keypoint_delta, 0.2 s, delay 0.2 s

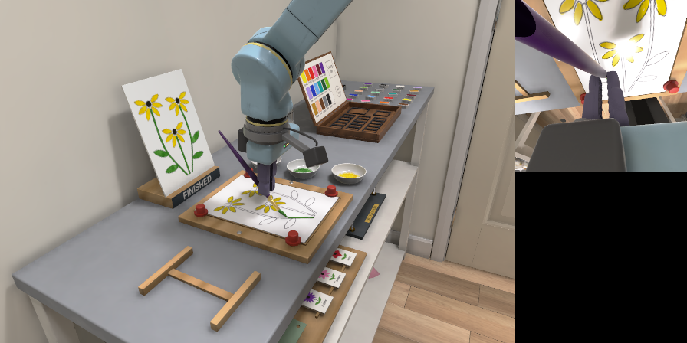R -1 286 532, -6 100 5, 51 -1 86, 7. Camera 355, -2 44 90, 100 5 0

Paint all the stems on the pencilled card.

R477500505504500506496501494
